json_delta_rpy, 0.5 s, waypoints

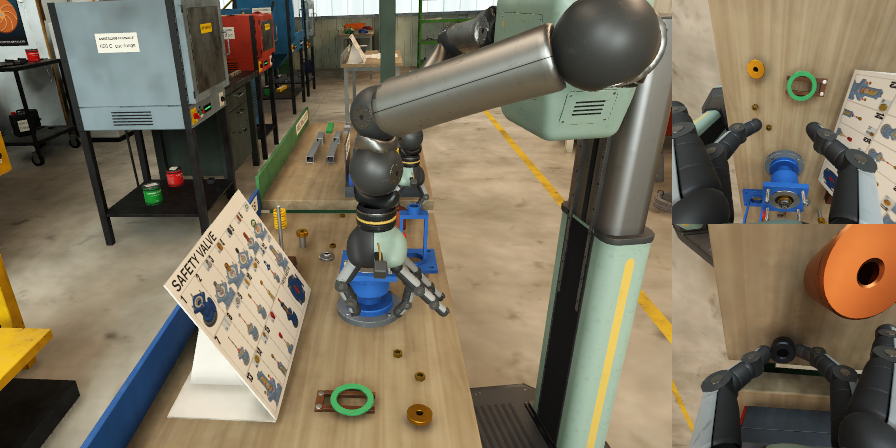R 257 -428 809, -1 0 -100, 100 0 -1, 24, tips 0 -23 145, 23 99 132, 0 19 146, -23 99 132. L 481 362 973, 0 0 -100, 99 -17 0, 51, tips 0 35 145, 23 -103 129, 0 -34 147, -23 -100 131. Base. Camera 586 1058 1434, -6 -91 -40, -100 8 -4

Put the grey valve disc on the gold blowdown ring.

{"right": {"position": {"x": 2.7, "y": 5.6, "z": 30.9}, "rotation": {"roll": -0.1, "pitch": -0.2, "yaw": 0.3}, "grip": 0.07, "thumb": {"thumb_x": 0.0, "thumb_y": 10.3, "thumb_z": -2.9}, "index": {"index_x": 0.0, "index_y": -9.3, "index_z": 6.8}, "middle": {"middle_x": 0.0, "middle_y": -15.3, "middle_z": -5.6}, "ring": {"ring_x": 0.0, "ring_y": -10.5, "ring_z": 8.0}}, "left": {"position": {"x": 0.0, "y": 0.3, "z": -0.1}, "rotation": {"roll": 0.0, "pitch": 0.3, "yaw": 0.0}, "thumb": {"thumb_x": 0.0, "thumb_y": -0.2, "thumb_z": 0.4}, "index": {"index_x": 0.0, "index_y": -0.2, "index_z": 0.4}, "middle": {"middle_x": 0.0, "middle_y": 0.5, "middle_z": -0.2}, "ring": {"ring_x": 0.0, "ring_y": -2.0, "ring_z": -2.0}}, "base": {"forward": 0.4, "left": 0.4, "turn_left": 0.0}}
